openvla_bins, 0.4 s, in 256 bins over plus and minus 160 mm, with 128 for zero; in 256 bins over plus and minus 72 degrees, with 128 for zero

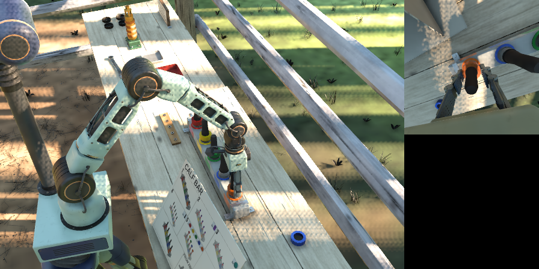R 116 181 1563, 6 75 66, -20 -64 75, 47. Base. Camera 1268, -5 -75 -65

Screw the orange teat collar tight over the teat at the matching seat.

128 128 129 133 197 189 78 128 128 128
